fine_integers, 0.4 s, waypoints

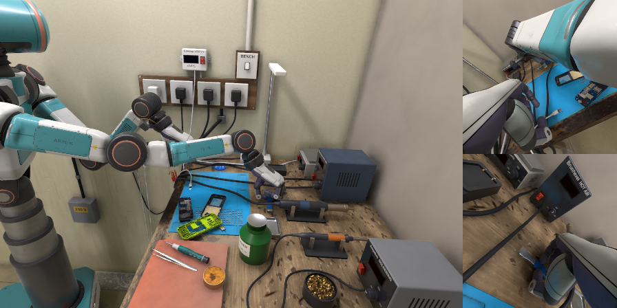R 781 -334 -2, -9 -15 -98, 88 -48 0, 2, tips 18 32 104, 19 60 104, 7 36 86, -9 31 78, -18 32 70. L 538 -158 82, -3 -11 -99, -95 31 -1, 7, tips 17 -29 104, 18 -66 105, 7 -36 87, -9 -31 78, -18 -32 70. Camera 412 -899 482, 34 84 -43, 93 -36 4
78128,-33367,-237,26145,15590,-2340,158,1753,3162,10395,1860,6015,10401,659,3625,8642,-853,3132,7782,-1796,3232,6983,53786,-15757,8177,17924,-24728,1045,651,1727,-2949,10392,1801,-6604,10501,661,-3596,8714,-864,-3145,7810,-1815,-3201,7033

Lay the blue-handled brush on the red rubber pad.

78270,-33206,-308,26170,15588,-2369,0,1776,3695,10184,1960,5515,10201,664,3287,7952,-842,2983,7123,-1547,3146,6278,53888,-15705,8170,17959,-24736,1086,713,1730,-2989,10409,1780,-6680,10514,654,-3601,8705,-874,-3141,7811,-1814,-3223,7078
